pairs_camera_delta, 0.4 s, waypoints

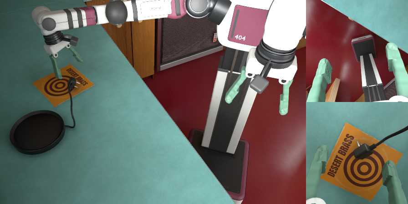R -326 -135 1102, 23 74 63, -55 64 -54, 100. L 227 -1 622, -1 69 72, -96 -22 20, 100. Camera 795, 1 -69 -72

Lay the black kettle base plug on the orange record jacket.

R: position x=-5 y=-26 z=-22 rotation rx=+2.9 ry=-1.1 rz=+1.0 grip=+1 | L: position x=+0 y=+0 z=+0 rotation rx=+0.1 ry=+0.0 rz=+0.0
